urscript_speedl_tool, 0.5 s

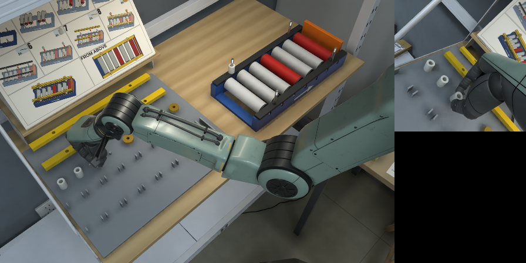R -275 820 538, 0 100 0, -87 0 48, 5, tips 20 38 148, 21 72 150, 8 52 89, -13 48 79. Base. Camera 855, -1 80 61, 100 1 0

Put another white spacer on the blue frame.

speedl(in_tool([-0.019, -0.018, -0.066, 0.00, 0.00, 0.00]), a=5)
rq_move(255)
set_thumb([0.002, 0.010, -0.002])
set_index([0.002, -0.009, -0.004])
set_middle([0.000, 0.000, -0.014])
set_ring([0.000, 0.000, -0.012])
set_base([0.000, 0.000, 0.000])
